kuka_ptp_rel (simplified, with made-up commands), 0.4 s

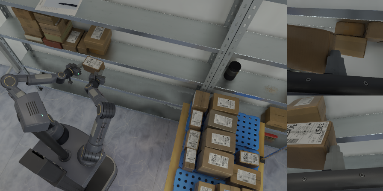R joints -22 42 21 100 51 -41 119, 593 95 1157, 89 29 -34, 29 -96 -6, 0. L joints 62 27 70 120 34 -30 -69, 575 256 1158, 94 -6 -33, 4 100 -7, 0. Torso joints 577. Base. Camera -122 -650 2583, 43 23 -87, 50 -86 2

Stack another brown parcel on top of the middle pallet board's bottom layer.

R: PTP_REL {A1 0.08, A2 0.00, A3 -0.01, A4 -0.01, A5 -0.06, A6 0.08, A7 0.04}
R: GRIP(0.3)
L: PTP_REL {A1 -0.23, A2 0.05, A3 -0.15, A4 -0.06, A5 0.10, A6 -0.07, A7 -0.10}
L: GRIP(0.4)
SET_base({forward 0.7, left -3.1, turn_left -0.45})
